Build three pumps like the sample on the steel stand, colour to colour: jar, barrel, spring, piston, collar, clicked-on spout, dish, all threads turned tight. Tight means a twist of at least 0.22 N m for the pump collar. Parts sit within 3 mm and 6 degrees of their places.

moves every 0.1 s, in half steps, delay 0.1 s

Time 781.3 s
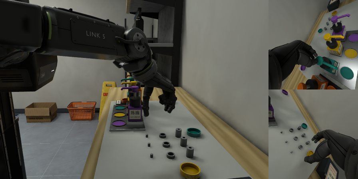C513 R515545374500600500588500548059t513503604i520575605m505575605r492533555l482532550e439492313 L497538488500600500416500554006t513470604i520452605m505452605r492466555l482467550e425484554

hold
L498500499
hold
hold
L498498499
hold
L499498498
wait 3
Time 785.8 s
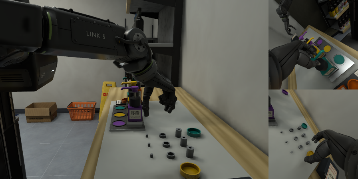C513 R515545374500600500588500548059t513503604i520575605m505575605r492533555l483532550e439492313 L493543487500600500508500600016t513475604i520447605m505447605r492466555l482467550e436493550

L494500500e501490498
L494500500e501490498
L494498500e500498500
L492498500e500500500
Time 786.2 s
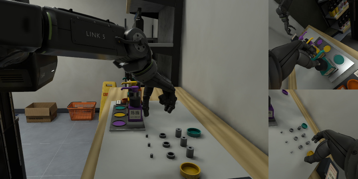C513 R515545374500600500588500548059t513503604i520575605m505575605r492533555l482532550e439492313 L493543487500600500508500600016t513475604i520447605m505447605r492466555l482467550e435492550

Le500500500
L492498500
L492494500
L492486500
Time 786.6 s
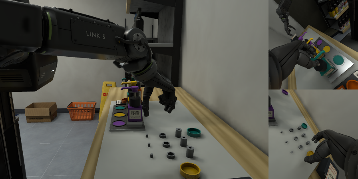C513 R515545374500600500588500548059t513503604i520575605m505575605r492533555l483532550e439492313 L492542487500600500507500600016t513475604i520447605m505447605r492466555l482467550e435492551

L494478500
L494472500
L496478501
hold
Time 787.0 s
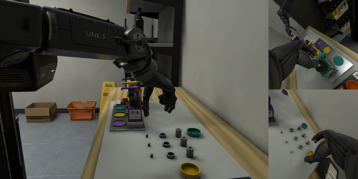C513 R515545374500600500588500548059t513503604i520575605m505575605r492533555l482532550e439492313 L491539487500600500508500600016t513475604i520447605m505447605r492466555l482467550e434491551

hold
hold
L498490499t500497500i500501500m500502500
L498484499t500495499i499501500
Lt502478492i498509497m500509496r500500498l500500499
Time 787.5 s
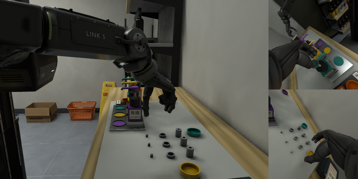C513 R515545374500600500588500548059t513503604i520575605m505575605r492533555l483532550e439492313 L491538487500600500508500600014t513474604i520447605m505448605r492466555l482467550e434491551

L498492501t500499500i500502500m500501500r500499500l501500500
Lt502487495i499507498m500507497r500500499l500500499
Lt499510504i501497502m500497503r500500501l500500501
Lt500497499i500501500m500502500l500499500
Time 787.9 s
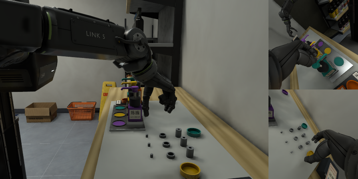C513 R515545374500600500588500548059t513503604i520575605m505575605r492533555l483532550e439492313 L491536487500600500508500600000t514463601i519453604m505453603r492466555l482467549e434490551

Lt499509503i501497501m500496502l500500501
Lt500507502i501497501
Lt499516504i500487503m500502497
Lt499526503i497474503m499514480
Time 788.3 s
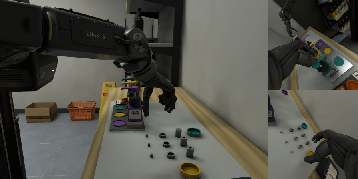C513 R515545374500600500588500548059t513503604i520575605m505575605r492533555l482532550e439492313 L491536487500600500508500600008t513470604i520449605m505450605r492466555l482467550e434490551

Lt500534500i495467499m500513467
Lt500531497i495472496m500508465
Lt501520496i495485496m501501479
Lm501500491
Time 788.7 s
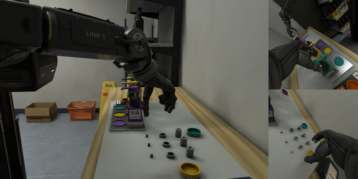C513 R515545374500600500588500548059t513503604i520575605m505575605r492533555l482532550e439492313 L491536487500600500508500600052t512505605i515416606m505464569r492466555l482467550e434490551

Lm500500496
Lm500499497
L498498499t500495501i500502500
L505486503500492500500t500488501i500507501
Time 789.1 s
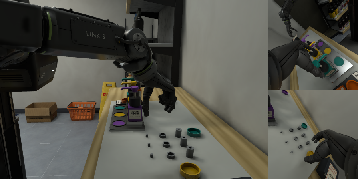C513 R515545374500600500588500548059t513503604i520575605m505575605r492533555l483532550e439492313 L491536487500600500508500600059t513510603i513412604m505464563r492466555l482467550e434490551

L514472510500480500500t500484501i500511501
L537476524501468498500t500486501i500514501
L560496539501458498500t500487500i500514500
L580524550500454500500t500487500i500513500e515504491
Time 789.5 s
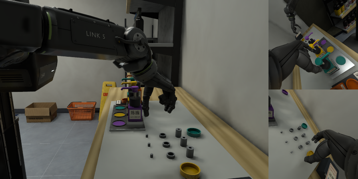C513 R515545374500600500588500548059t513503604i520575605m505575605r492533555l483532550e439492313 L497533491500600500492500600035t513493605i513427605m505463562r492466555l482467550e433490551

L590546557500452500500t500488500i500512500e522510487
L592560558500452500500t500490500i500512500e527518484
L590568557501452498500t500495500i500505500e532524482
L588572557501452498500t501492498i501511498m500500499r500500499l501500499e535528478
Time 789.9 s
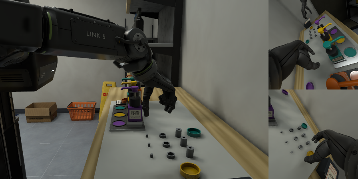C513 R515545374500600500588500548059t513503604i520575605m505575605r492533555l483532550e439492313 L513542500499600499464500593016t513480605i513441605m505463562r492466555l482467550e438492549

L588576557502452499500t500501500i500501500m501500500r500500501l501500500e538530473
L588576557502450499500t500498499i500503499m501500500r500500501e544536468
L589576555502450499500t502479493i503520493m500500499r500500499l500500499e545540462
L587576554501450496500t499499500i499500500m499500500r500500499l499500500e549540457
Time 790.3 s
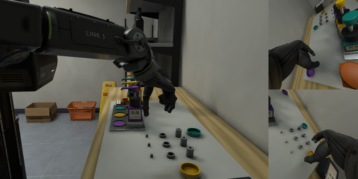C513 R515545374500600500588500548059t513503604i520575605m505575605r492533555l483532550e439492313 L528555510499600500439499579006t513475603i514448604m506463562r492466556l482467550e445498544

L587576554501452496500t501485496i501514496m499500499l500500499
L580570550501452496500t499511503i498488503m500500501r500500501l500500501
L569562543502452499500i498492502
L553548533502456499500
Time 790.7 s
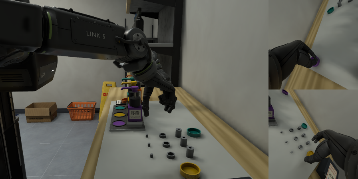C513 R515545374500600500588500548059t513503604i520575605m505575605r492533555l482532550e439492313 L541566518499600499421500562000t513470603i514452603m505463562r492466555l482467550e451503537

L537534524502462499500i499496501
L521520514501476498500
hold
L501502502501496498500
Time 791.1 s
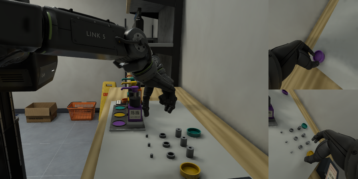C513 R515545374500600500588500548059t513503604i520575605m505575605r492533555l482532550e439492313 L548572522500600499410500544011t513478604i512444605m505463563r492466556l482467550e456509530

hold
hold
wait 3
L496498499
L494498498
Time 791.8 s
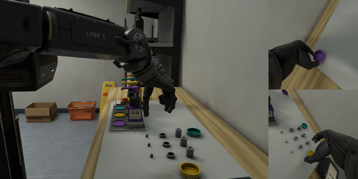C513 R515545374500600500588500548059t513503604i520575605m505575605r492533555l483532550e439492313 L548572523500600500410500544011t513478604i513444605m505463563r492466556l482467550e456509530

hold
hold
hold
L496510501
L496524501
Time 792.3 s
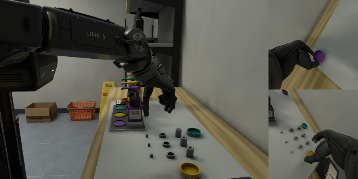C513 R515545374500600500588500548059t513503604i520575605m505575605r492533555l483532550e439492313 L548572522500600500410500544011t513478604i513444605m505463563r492466556l482467550e456509531

L494540500
L494546500500498500500
L494538500
L496524501
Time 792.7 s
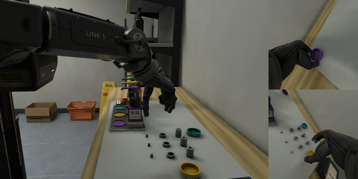C513 R515545374500600500588500548059t513503604i520575605m505575605r492533555l482532550e439492313 L547579523500600500410500543011t513478604i513444605m505463563r492466556l482467550e457513529

L498510499
hold
hold
hold
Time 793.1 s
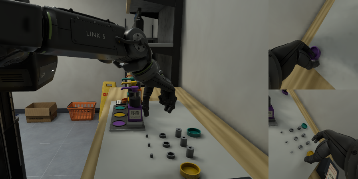C513 R515545374500600500588500548059t513503604i520575605m505575605r492533555l482532550e439492313 L548581523500600500410500543011t513478604i513444605m505463563r492466556l482467550e457514528

L496498501t500498500i500502500
Lt500495500i501504500
hold
Li500504500
Lt500497500i500504500
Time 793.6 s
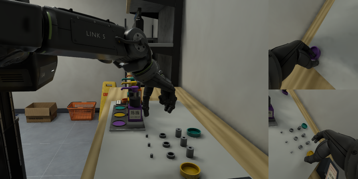C513 R515545374500600500588500548059t513503604i520575605m505575605r492533555l482532550e439492313 L547581523500600500410500543006t513474604i513448605m505463563r492466556l482467550e457514528

Lt499497500i500504500
Lt500497500i501504500
Lt500496500i501504500
Lt500496500i500504500
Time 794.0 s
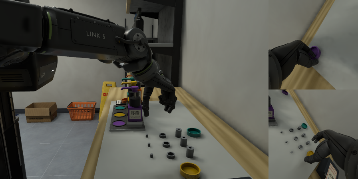C513 R515545374500600500588500548059t513503604i520575605m505575605r492533555l483532550e439492313 L547581523500600500410500543000t513471604i514452605m505463563r492466556l482467550e457514528

Lt500496500i500504500
L496494499t499496500i500504500
L496488499t500499499i500502499
L496474499t501495498i501506497m500500499r500500499l500500499
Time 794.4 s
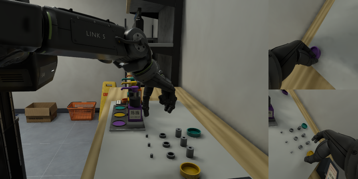C513 R515545374500600500588500548059t513503604i520575605m505575605r492533555l482532550e439492313 L547581523500600500410500543000t513468605i514455606m505463563r492466556l482467550e457514528

L496458501t502492497i502509496m500500497r500500497l501500498
L496432499500502500500t501490497i501506497e496454514
L496406501498504499500t501487496i501507497m500500497l501500498e498442516
L496384501499506498500t501488497m500500497r500500498l501500498
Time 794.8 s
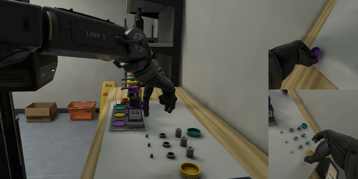C513 R515545374500600500588500548059t513503604i520575605m505575605r492533555l483532550e439492313 L547573523500600500410500544000t512469604i514459605m505463560r492466553l483467548e456507532

L496372501499508498500r500500498
L496366501499508498500
L496366499497508497500t503488496i501506498m500500497r500500498l500500498
L496366499496508499500
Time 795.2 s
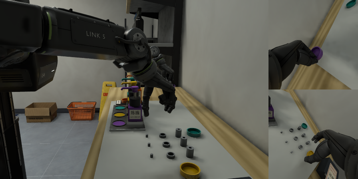C513 R515545374500600500588500548059t513503604i520575605m505575605r492533555l483532550e439492313 L547551523502600499412502547000t512469605i514459605m505463557r492466552l483467547e453496535

L494368498496508499500e501444488
L483374487497508497500m500500498r500500498l500500498
L466386472497508497500
L441420449499508498500
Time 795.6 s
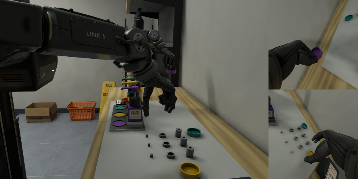C513 R515545374500600500588500548059t513503604i520575605m505575605r492533555l483532550e439492313 L546529521503600497414504551000t512467605i514457605m505463554r492467549l482467545e451486536

L420456429499508498500i502508497m500499499r500499499l500499499
L405484415496508499500e435470551
L400496409496508499500e439474544
L398502407496510499500e446476533
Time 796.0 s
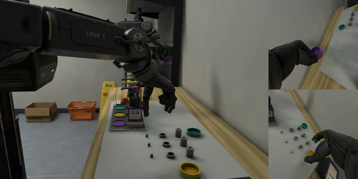C513 R515545374500600500588500548059t513503604i520575605m505575605r492533555l483532550e439492313 L534521509505600496417506555000t512468605i515458605m505462553r492466548l482466543e440480544

L398502407496510499500t503489496i500507497r499499499l500499500e452478526
L398502407494510498500
L400500407494508498500
L400500407496508499500
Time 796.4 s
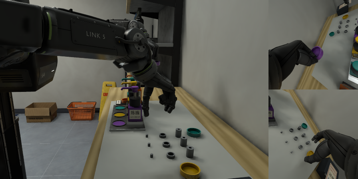C513 R515545374500600500588500548059t513503604i520575605m505575605r492533555l483532550e439492313 L517521493506600494420508559000t512468605i515458605m505462553r491465547l482465543e431476548

L400500409496508499500e478478505
L398500409496510501500e484474498
L398502407496510501500e489472493
L398502407496510501500t504488496i501506498r500499499e495470486
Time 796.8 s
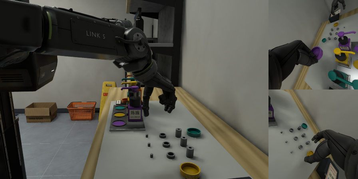C513 R515545374500600500588500548059t513503604i520575605m505575605r492533555l483532550e439492313 L503521479507599493422510562000t512468605i514458605m505462553r491465547l482465543e428473549

L400502407496508499500
L400502407496508499500
L402510410494508498500
L417538424494510498500
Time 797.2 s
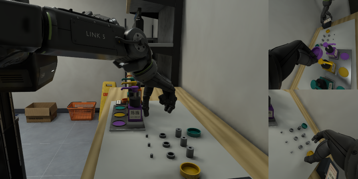C513 R515545374500600500588500548059t513503604i520575605m505575605r492533555l483532550e439492313 L484522461508599491426512566000t513468605i515457605m505462553r491464547l482465543e428466545

L434572443496510499500
L459602466496510501500
L479620484496508501500e561576497
L493628496494508498500e554600506
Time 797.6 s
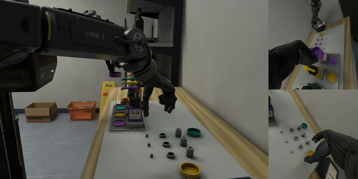C513 R515545374500600500588500548059t513503604i520575605m505575605r492533555l482532550e439492313 L474534451508599488430514570000t513468605i515457605m505462553r491464547l482465543e437472542

L496630499495508497500e546610506
L496630493497508497500
L495622486497508497500
L495586486
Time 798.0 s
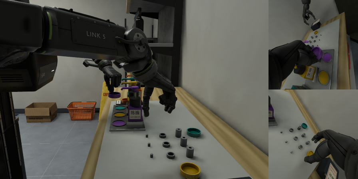C513 R515545374500600500588500548059t513503604i520575605m505575605r492533555l483532550e439492313 L474557450508599485433516573000t513468605i515457605m505462553r491464547l482465543e445491542

L498544493
hold
hold
hold
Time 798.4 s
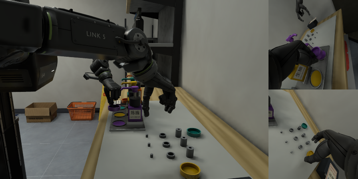C513 R515545374500600500588500548059t513503604i520575605m505575605r492533555l482532550e439492313 L474565449508598484434517574000t513468605i515457605m505462553r491464547l482465543e446497542

hold
hold
hold
L499498502
hold
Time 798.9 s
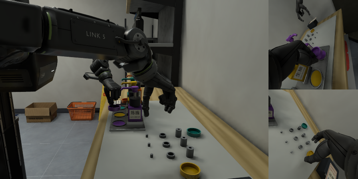C513 R515545374500600500588500548059t513503604i520575605m505575605r492533555l483532550e439492313 L474565449508598485434517574000t514468605i515457605m505462553r491464547l482465543e446497542

hold
L499500502
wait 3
L498524485498504499500
L498546468498506499500
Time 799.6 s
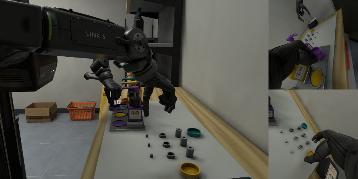C513 R515545374500600500588500548059t513503604i520575605m505575605r492533555l482532550e439492313 L475565449508598485434517574000t514468605i515457605m505462553r491464547l482465543e447498542

L499554465498506499500
L500542469498506499500
L498524483
hold
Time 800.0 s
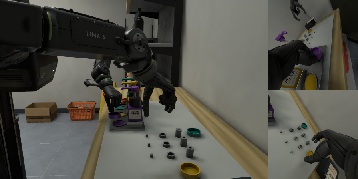C513 R515545374500600500588500548059t513503604i520575605m505575605r492533555l483532550e439492313 L475573444508598483437518576000t514468605i515457605m505462553r491464547l482465543e451504538

L496502499
hold
hold
L495498497496472514500e506508491
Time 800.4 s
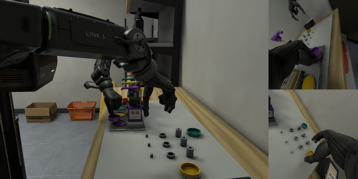C513 R515545374500600500588500548059t513503604i520575605m505575605r492533555l483532550e439492313 L475574443508598483438518576000t514468605i515457605m505462553r491464547l482465543e451506537

L492496492495448526500
L492496492496452524500
L493498496498472514500
hold
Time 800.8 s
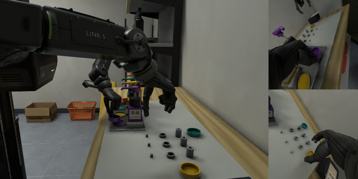C513 R515545374500600500588500548059t513503604i520575605m505575605r492533555l483532550e439492313 L474574441500598482420511559000t514468605i515457605m505462553r491464547l482465543e453509535

L498498501
hold
hold
L510502501512500503500
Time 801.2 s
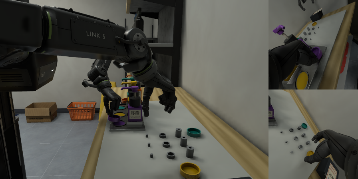C513 R515545374500600500588500548059t513503604i520575605m505575605r492533555l483532550e439492313 L474574441499598482419510557000t514468605i515457605m505462553r491464547l482465543e453509535

L521506499521500506500
L527510501523500508500
L527510501516500508500
L518510503
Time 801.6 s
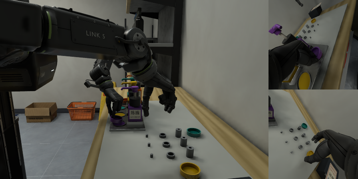C513 R515545374500600500588500548059t513503604i520575605m505575605r492533555l483532550e439492313 L477576442496600492419501558000t514468605i515457605m505462553r491464547l482465543e458504529

L508508502
L498506499502500501500
L493504496
L493502494501500498500
